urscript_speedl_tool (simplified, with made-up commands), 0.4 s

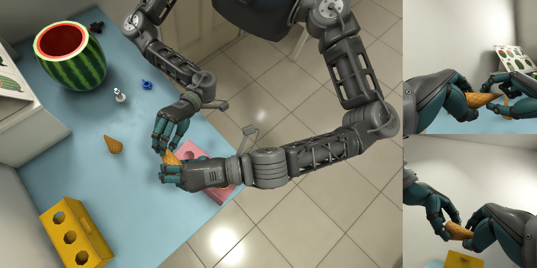R -87 549 194, -34 41 -84, -43 -87 -25, 20, tips 15 29 124, 24 66 126, 6 63 125, -10 43 55. L -62 548 151, -66 70 29, 73 50 46, 37, tips 15 -21 124, 23 -72 125, 6 -74 125, -10 -40 59. Base. Camera 745, 1 92 40, 100 -1 0

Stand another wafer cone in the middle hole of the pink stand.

right: speedl(in_tool([-0.029, 0.000, -0.061, 0.02, -0.02, -0.02]), a=5)
right: rq_move(165)
right: set_thumb([-0.001, -0.032, 0.003])
right: set_index([0.001, 0.028, 0.002])
right: set_middle([0.000, 0.025, 0.002])
right: set_ring([0.000, -0.003, 0.006])
left: speedl(in_tool([0.001, 0.001, -0.002, -0.02, -0.03, 0.01]), a=5)
left: rq_move(195)
left: set_thumb([0.000, 0.000, 0.000])
left: set_index([0.000, 0.000, 0.000])
left: set_middle([0.000, 0.000, 0.000])
left: set_ring([0.000, -0.002, -0.002])
set_base([0.000, 0.000, 0.000])
